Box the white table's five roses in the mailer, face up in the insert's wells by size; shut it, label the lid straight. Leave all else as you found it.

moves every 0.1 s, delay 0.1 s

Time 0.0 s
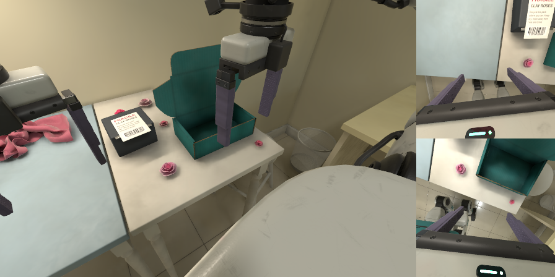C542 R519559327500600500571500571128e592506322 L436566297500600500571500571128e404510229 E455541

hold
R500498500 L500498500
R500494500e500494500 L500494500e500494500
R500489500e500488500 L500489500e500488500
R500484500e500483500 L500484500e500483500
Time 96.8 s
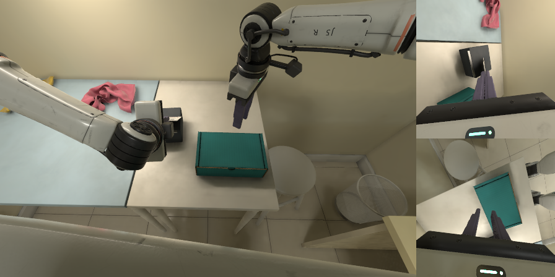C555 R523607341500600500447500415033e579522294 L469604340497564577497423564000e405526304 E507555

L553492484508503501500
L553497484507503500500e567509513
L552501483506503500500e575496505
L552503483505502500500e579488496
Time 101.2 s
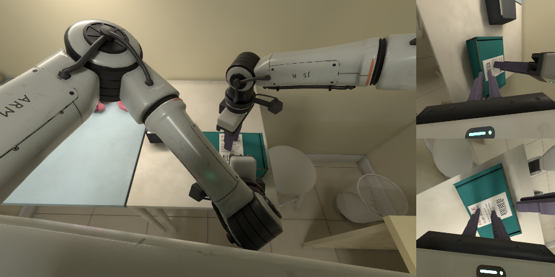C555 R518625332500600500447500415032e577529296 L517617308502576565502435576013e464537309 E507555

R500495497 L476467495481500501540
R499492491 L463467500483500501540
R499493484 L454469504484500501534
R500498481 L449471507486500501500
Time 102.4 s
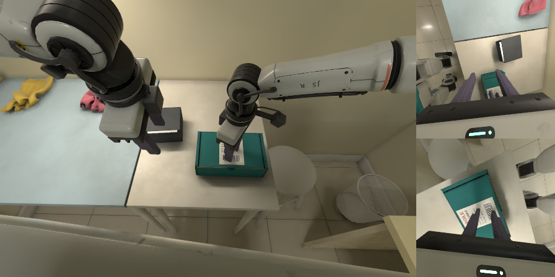C555 R517625323500600500447500415032e580528295 L470587312501598521504479598060e394522297 E507555

hold
hold
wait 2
L500500502
hold
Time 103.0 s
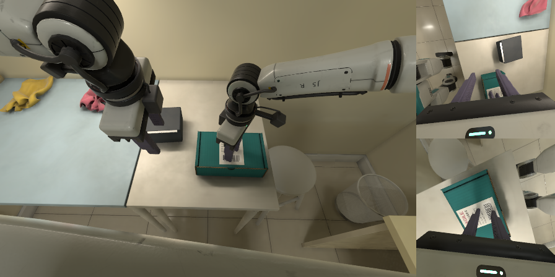C555 R517625323500600500447500415032e580528295 L470587312501598521503479598060e394522297 E507555

hold
hold
R502491500500496500500
R505477499500492500527
R512462497499489500500
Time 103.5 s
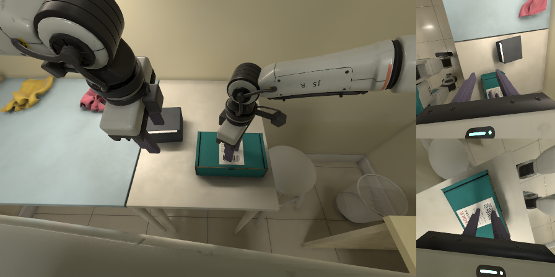C555 R518624323500600500449501414033e581527294 L470587312501598521503479598060e394522297 E507555

R522455494499486500500
R533454491500485500500
R542458488500485500500e540476474
R548464486499486500500e542481469
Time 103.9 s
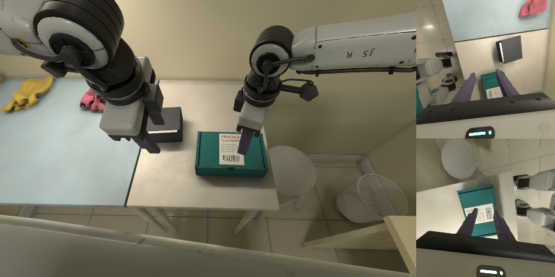C555 R529603320500600501470501405059e597514285 L470587312501598521503479598060e394521297 E507555

R551470484499487500500
R553476483499488500500
R553481483499489499500 L500500500
R546486485499491499500
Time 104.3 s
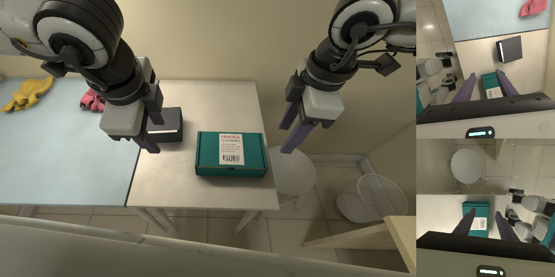C555 R552590313499600501489501401059e616512268 L470587312501598521503479598060e394522297 E507555

R536491488499494499500
R520496493499497499500
R507499498
hold
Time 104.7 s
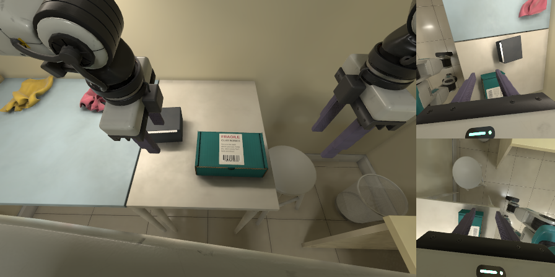C555 R564587309499600501497501400059e622513260 L470587312501598521503479598060e394522297 E507555

hold
R480511504500500500488e486494517
R459521509500500500476e474496534
R451524511e467501540
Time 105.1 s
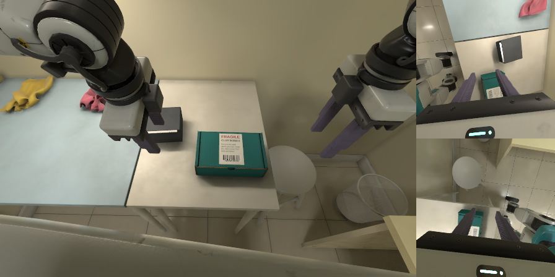C555 R558590310500600500497500400059e616512268 L470587312501598521503479598060e394521297 E507555

R452524510500500500465
R452524509
R452524510501500501488
R452524510
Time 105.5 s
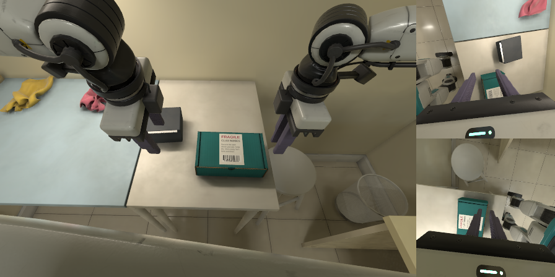C555 R537601314501600499497499400013e600515284 L470587312501598521503479598060e394522297 E507555

R454525509500500501497
R463527508
R474530506e474514513
R487534503
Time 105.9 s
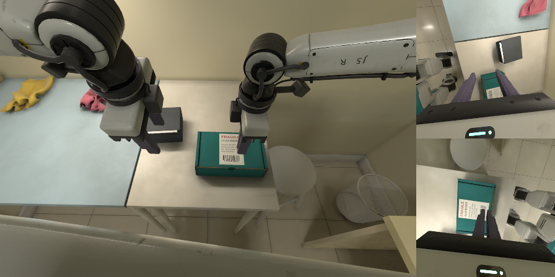C555 R521611317501600499497499400006e587521291 L470587312501598521503479598060e394522297 E507555

R496535501
R499527500
R500515500
R500506500
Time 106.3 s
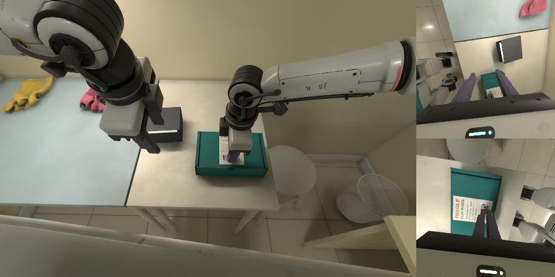C555 R517624318500600499497499400006e582528294 L470587312501598521503479598060e394521297 E507555

R500504500
hold
hold
R502491499
R506477499500501500540
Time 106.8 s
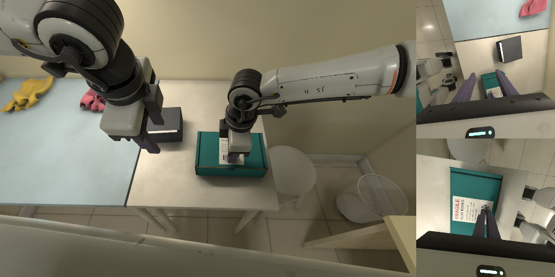C555 R517625318500600500497500400006e583527294 L470587312501598521503479598060e394522297 E507555

R517462497500501500540
R529455494500500500540
R540457491500500500540
R548463489499500500539
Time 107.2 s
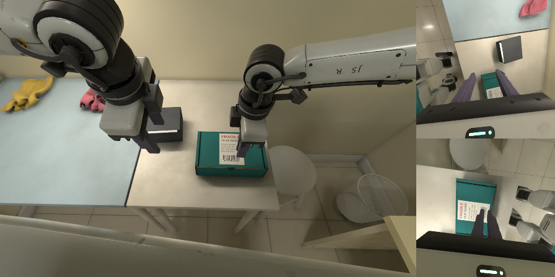C555 R525611317500600500496500400021e591520290 L470587312501598521503479598060e394522297 E507555

R553470488e544484465
R554476487
R548482488
R538488490
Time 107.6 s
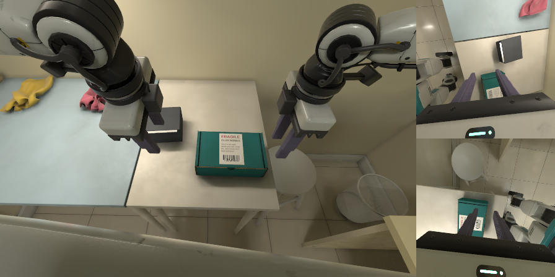C555 R549596311499600500496500400056e614513271 L470587312501598521503479598060e394521297 E507555

R522494495
hold
R501500500
hold
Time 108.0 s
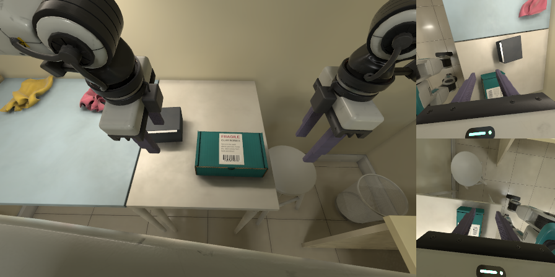C555 R557593309499600500496500400060e618513267 L470587312501598521503479598060e394521297 E507555

hold
hold
hold
hold
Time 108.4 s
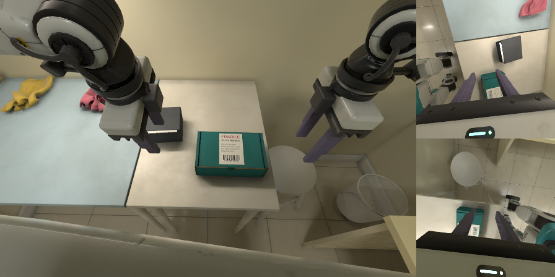C555 R557593309500600500496500400060e618513267 L470587312501598521503479598060e394521297 E507555

hold
hold
hold
hold
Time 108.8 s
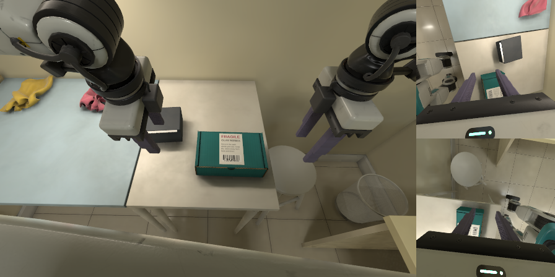C555 R557593309500600500496500400060e618513267 L470587312501598521503479598060e394521297 E507555

done
